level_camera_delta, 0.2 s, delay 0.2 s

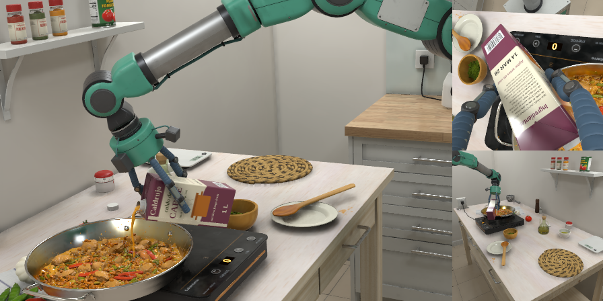R -146 516 1371, 41 89 20, 43 0 -90, 83. Camera 700, -2 28 96, 100 7 0

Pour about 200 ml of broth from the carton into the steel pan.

R500498500500500499491
